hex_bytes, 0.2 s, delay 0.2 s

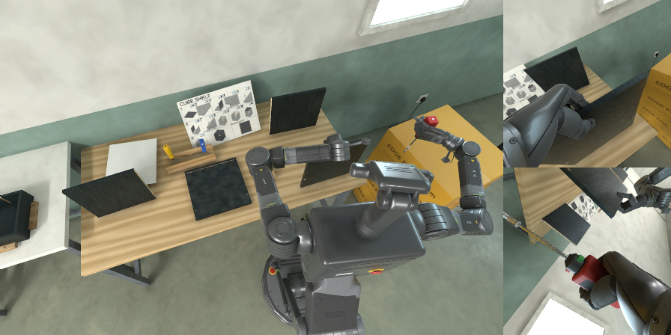R 757 944 801, -10 1 99, -99 3 -10, 0, tips 16 33 121, 21 54 124, 5 41 117, -12 48 119, -28 96 106. L 377 986 676, 34 94 9, 15 4 -99, 8, tips 16 -34 124, 21 -58 126, 3 -56 125, -12 -54 122, -27 -52 109. Base. Camera 2033, -1 86 51, 100 2 0

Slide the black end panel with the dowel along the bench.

800800800800800800FFF80080080080080080080080080080480C8088098117F17E780B85A812805807FFF800800800800800800800800800800800800800800800800800800
